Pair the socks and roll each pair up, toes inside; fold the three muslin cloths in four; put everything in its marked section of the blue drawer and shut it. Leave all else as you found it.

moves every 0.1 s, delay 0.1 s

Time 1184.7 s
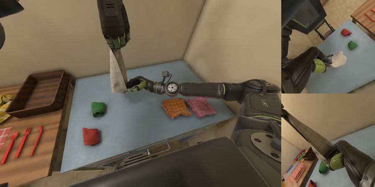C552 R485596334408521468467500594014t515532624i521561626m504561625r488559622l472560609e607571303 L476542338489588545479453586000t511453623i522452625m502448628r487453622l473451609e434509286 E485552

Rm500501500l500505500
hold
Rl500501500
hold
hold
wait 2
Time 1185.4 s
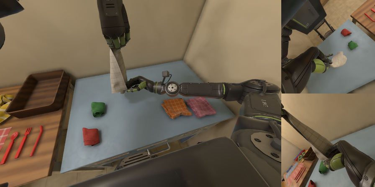C552 R485596334408521468467500594016t515531624i521562626m504562625r488562622l472565609e607571303 L476542338489588545479453586000t511453623i522452625m502448628r487453622l473451609e434509286 E485552

hold
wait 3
R499498498501498498500
R499497497502496496500
R499497497502496495500
hold
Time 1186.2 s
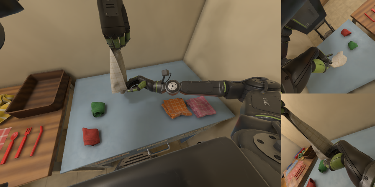C552 R485595333410525465464500593016t515531624i521562626m504562625r488562622l472565609e607569304 L476542338489588545479453586000t511453623i522452625m502448628r487453622l473451609e434509286 E485552

R499499498501499499500
hold
hold
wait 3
R498499498500501500500t500498500i500502500m500503500r500503500l500503500
R497499498500502499500
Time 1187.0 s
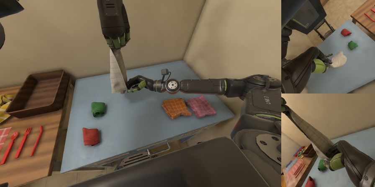C552 R485595333411527464463500593016t515531624i521562626m504562625r488562622l472565609e606566305 L476542338489588545479453586000t511453623i522452625m502448628r487453622l473451609e434509286 E485552

R496498497500503499500m500502500l500502500
R496498497501504499500
R495499496500505498500
R494499497500507497500
R493499496501508497500
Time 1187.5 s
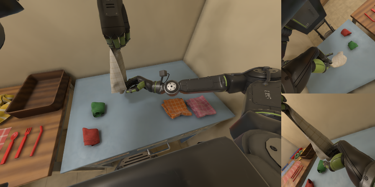C552 R483595332409529471470501595020t515529624i521564626m504565625r488565622l472567609e603557310 L476542338489588545479453586000t511453623i522452625m502448628r487453622l473451609e434509286 E485552

R493499496501509497500
R492500496501510497500
R492500496501510496500
R492499496500509497500
R493499496500508498500
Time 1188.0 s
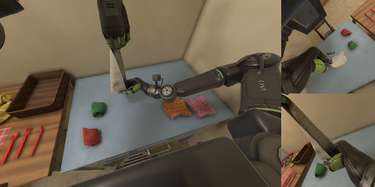C552 R480596332407534486486500599020t515529624i521564626m504565625r488565622l472567609e596551316 L476542338489588545479453586000t511453623i522452625m502448628r487453622l473451609e434509286 E485552

R495499497501506498500
R496499497501504498500e488495506
R497499498500503499500
R497499498500502499500
R498498498
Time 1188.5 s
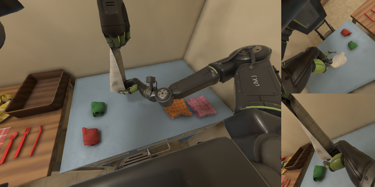C552 R478595331407537496496500600020t515529624i521564626m504565625r488565622l472567609e589548319 L476541338489588545479453586000t511453623i522452625m502448628r487453622l473451609e435509286 E485552

hold
hold
hold
R501499500500499500500
R503498502500497500500
R504498503500496500500
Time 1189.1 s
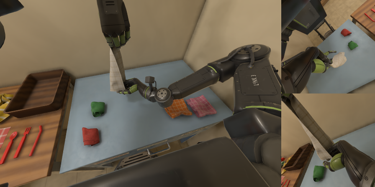C552 R478595331407538497496500600020t515529624i521564626m504565625r488565622l472567609e589548319 L476541338489588545479453586000t511453623i522452625m502448628r487453622l473451609e435509286 E485552

R504498502500496500500
R502498501500497500500
hold
R499499499
hold
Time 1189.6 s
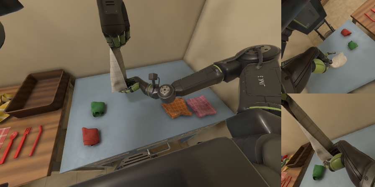C552 R479594332408537491491500600020t515529624i521564626m504565625r488565622l472567609e593547317 L476540338489588545479453586000t511453623i522452625m502448628r487453622l473451609e435509286 E485552

hold
hold
hold
Rt500505500i500494500m500495500r500495500l500495500
Rt500506500r500494500
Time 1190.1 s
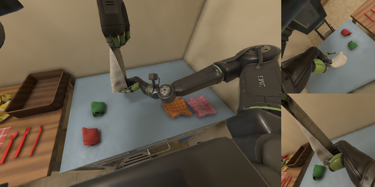C552 R479594333408537491491500600020t515529624i521564626m504565625r488565622l472567609e593547317 L476540338489588545479453586000t511453623i522452625m502448628r487453622l473451609e435509286 E485552

Ri500493500m500494500r500494500l500494500
Rt500505500i500493500m500494500r500494500l500494500
Rt500505500i500493500m500494500r500494500l500494500
Rt500505500i500493499m500494500r500494500l500494500
Rt500505500i500492498m500494500r500494500l500494500
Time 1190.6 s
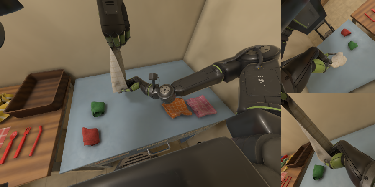C552 R479594332408537491491500600003t515537625i521554626m504556626r488556622l472558609e593547317 L476540338489588545479453586000t511453623i522452625m502448628r487453622l473451609e435509286 E485552

Rt500505500m500494500r500494500l500494500
Rt500507499m500494499r500494499l500494500
Rt501506499i499497499m500498499
Rt502519493i498489496m501495497
Rt505535483i497480491m501490494
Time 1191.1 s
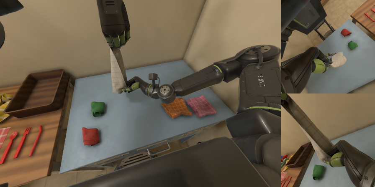C552 R479594332408537491491500600000t514539626i522551626m503550626r487547621l472549610e593547317 L476541338489588545479453586000t511453623i522452625m502448628r487453622l473451609e435509286 E485552

Rt507546472i497473486m502486492
Rt508543473
hold
Rt508541474
hold
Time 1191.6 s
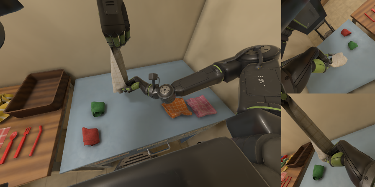C552 R479594333408537491491500600000t513544624i521549625m502549626r487547621l472549610e593547317 L476541338489588545479453586000t511453623i522452625m502448628r487453622l473451609e435509286 E485552

hold
hold
hold
hold
hold
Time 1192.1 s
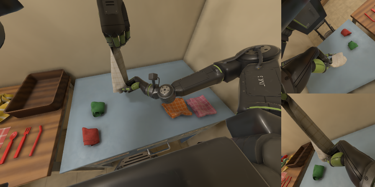C552 R479594332408537491491500600000t513544624i521549625m502550626r487547621l472549610e593547317 L476541338489588545479453586000t511453623i522452625m502448628r487453622l473451609e435509286 E485552

hold
hold
hold
hold
hold
hold
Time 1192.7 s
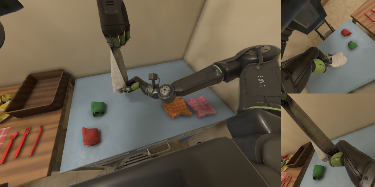C552 R479594332408537491491500600000t513545624i521549625m502550626r487547621l472549610e593547317 L476541338489588545479453586000t511453623i522452625m502448628r487453622l473451609e435509286 E485552

hold
hold
hold
hold
hold
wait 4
